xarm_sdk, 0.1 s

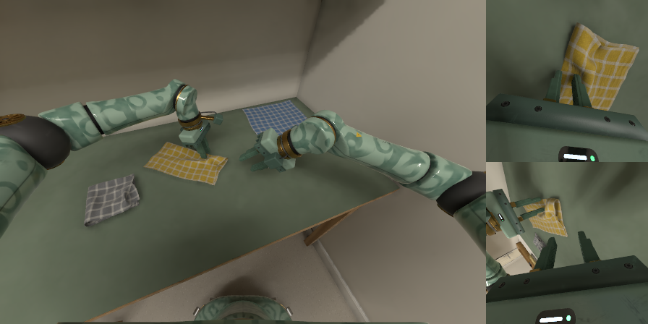R 500 -18 885, 19 69 -70, -20 -67 -71, 40. L 599 138 822, -5 -14 -99, -97 26 1, 20. Base. Head 0 50. Camera 194 0 1254, 64 0 -77, 0 -100 0
right.set_servo_cartesian([500.0, -18.3, 884.9, -134.6, 0.4, -15.8])
right.set_gripper_position(310)
left.set_servo_cartesian([598.9, 137.9, 822.1, 179.6, -8.6, -105.1])
left.set_gripper_position(152)
base.move(0.0, 0.0, 0.0)
head.move(0.0, 50.1)

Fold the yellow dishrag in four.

right.set_servo_cartesian([499.8, -18.4, 884.9, -134.6, 0.4, -15.8])
left.set_servo_cartesian([597.7, 135.9, 827.3, 179.6, -8.6, -105.1])
left.set_gripper_position(210)
